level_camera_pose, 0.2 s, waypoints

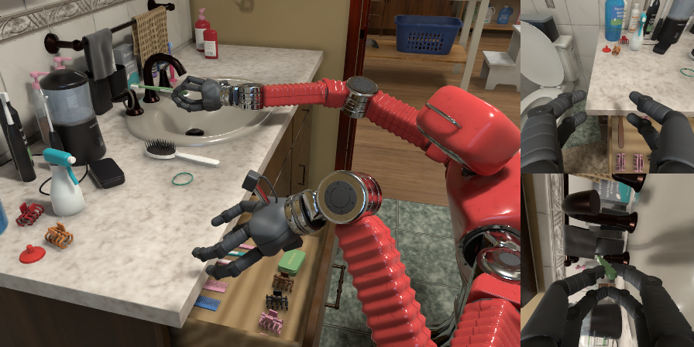R -255 473 1256, -96 6 28, 10 99 12, 6, tips 18 -9 144, 18 13 148, -18 5 145, -18 -4 145. L -74 455 537, -81 53 23, 27 0 96, 62, tips 18 39 147, 18 -39 147, -18 -39 147, -18 39 147. Camera 1392, 0 52 86, 100 1 0
R436618564404506528510599512006t500500500i500500500m500500500r500500500 L481614384419553523527500596062t500500500i500500500m500500500r500500500

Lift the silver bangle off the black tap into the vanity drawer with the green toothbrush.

R439618563404510525509600496000t501528483i500454466m500462470r500539469 L481614384419553523527500596063
